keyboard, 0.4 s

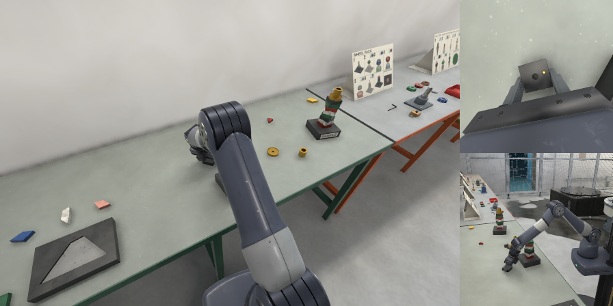R -97 687 648, 13 93 34, 94 -1 -33, 54. Base. Camera 705, 0 71 71, 100 0 0

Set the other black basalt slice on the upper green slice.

> d4 r66 s4 q2 x10
